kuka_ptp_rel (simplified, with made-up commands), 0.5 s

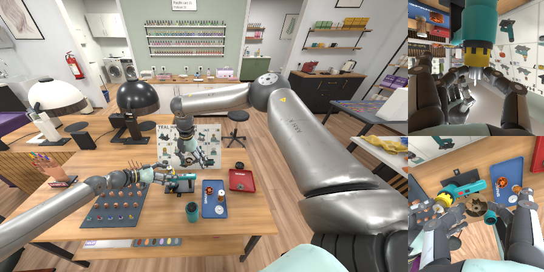R joints 111 21 -121 82 -70 23 -85, 606 -158 220, -1 -1 -100, -58 -82 1, 35, tips 0 -27 144, 23 84 143, 0 26 146, -23 78 145. L joints 66 32 -90 76 -16 27 -32, 641 -53 162, 17 -92 -35, 98 18 0, 27, tips 0 23 143, 23 -82 144, 0 -21 146, -23 -82 144. Torso joints 766. Base. Head -24 36. Camera 137 -35 728, 74 -32 -59, -40 -92 0

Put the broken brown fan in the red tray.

R: PTP_REL {A1 -1.51, A2 16.19, A3 -2.27, A4 10.53, A5 1.61, A6 -7.87, A7 12.96}
R: GRIP(20.2)
L: PTP_REL {A1 -0.19, A2 6.22, A3 0.17, A4 3.58, A5 -0.53, A6 2.47, A7 -1.06}
L: GRIP(44.2)
L: SET_thumb({thumb_x 0.0, thumb_y 5.0, thumb_z 1.6})
L: SET_index({index_x 0.0, index_y -19.5, index_z -13.2})
L: SET_middle({middle_x 0.0, middle_y -5.6, middle_z 1.5})
L: SET_ring({ring_x 0.0, ring_y -19.5, ring_z -13.2})
